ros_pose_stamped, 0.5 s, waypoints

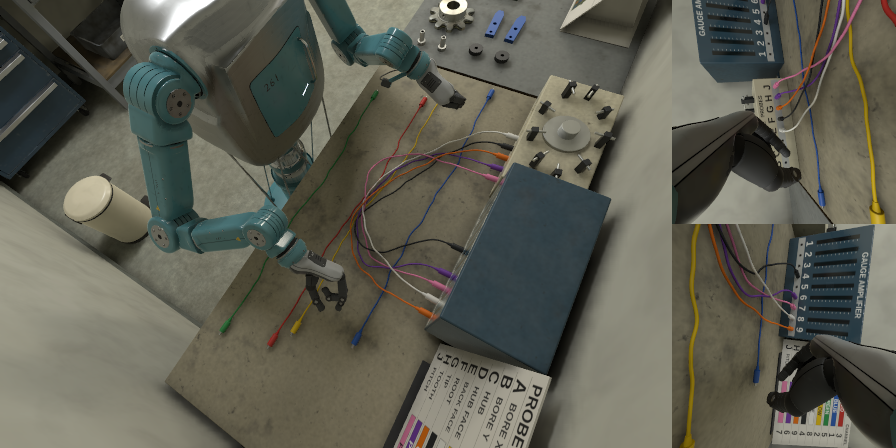R 484 -398 91, 37 -61 -70, 86 52 -1, 11, tips 15 29 124, 15 65 125, 7 44 74. L 496 230 90, 40 61 -68, -84 54 0, 11, tips 15 -29 125, 15 -65 126, 6 -44 74. Base. Camera 637 -437 821, -30 26 -92, 85 51 -13
right_pose: {position: {x: 0.4843, y: -0.3984, z: 0.0911}, orientation: {x: 0.452, y: 0.803, z: -0.193, w: 0.337}}
right_gripper: {position: 0.0109}
right_thumb: {thumb_x: 0.0154, thumb_y: 0.0286, thumb_z: 0.1242}
right_index: {index_x: 0.0154, index_y: 0.0652, index_z: 0.1255}
right_middle: {middle_x: 0.0066, middle_y: 0.0438, middle_z: 0.0742}
left_pose: {position: {x: 0.4965, y: 0.2298, z: 0.0898}, orientation: {x: -0.439, y: 0.805, z: 0.190, w: 0.353}}
left_gripper: {position: 0.0106}
left_thumb: {thumb_x: 0.0154, thumb_y: -0.0287, thumb_z: 0.1247}
left_index: {index_x: 0.0153, index_y: -0.0650, index_z: 0.1255}
left_middle: {middle_x: 0.0062, middle_y: -0.0436, middle_z: 0.0743}
base: {forward: 0.0000, left: 0.0000, turn_left: 0.000}

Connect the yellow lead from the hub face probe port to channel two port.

right_pose: {position: {x: 0.4235, y: -0.4673, z: 0.0454}, orientation: {x: 0.660, y: 0.646, z: -0.256, w: 0.286}}
right_gripper: {position: 0.0107}
right_thumb: {thumb_x: 0.0155, thumb_y: 0.0282, thumb_z: 0.1242}
right_index: {index_x: 0.0153, index_y: 0.0658, index_z: 0.1251}
right_middle: {middle_x: 0.0066, middle_y: 0.0439, middle_z: 0.0743}
left_pose: {position: {x: 0.4417, y: 0.2922, z: 0.0456}, orientation: {x: -0.654, y: 0.653, z: 0.253, w: 0.287}}
left_gripper: {position: 0.0109}
left_thumb: {thumb_x: 0.0156, thumb_y: -0.0279, thumb_z: 0.1247}
left_index: {index_x: 0.0151, index_y: -0.0648, index_z: 0.1258}
left_middle: {middle_x: 0.0061, middle_y: -0.0436, middle_z: 0.0744}
base: {forward: 0.0002, left: 0.0000, turn_left: 0.000}
